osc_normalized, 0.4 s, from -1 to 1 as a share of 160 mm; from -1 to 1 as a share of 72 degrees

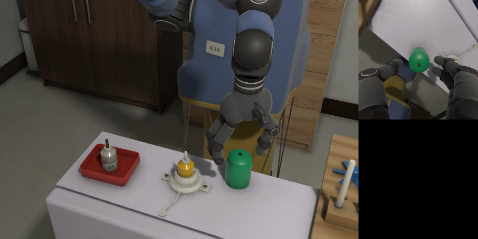R 636 158 1009, -1 0 -100, 62 -79 0, 75, tips 0 -49 177, 15 48 178, -15 49 178. Camera 1391 299 1671, -75 -29 -60, -36 93 0

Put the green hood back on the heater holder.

[-0.001, 0.001, -0.202, 0.000, 0.000, 0.003, 0.01, 0.000, 0.000, 0.000, 0.000, 0.000, 0.000, 0.000, 0.000, 0.000]
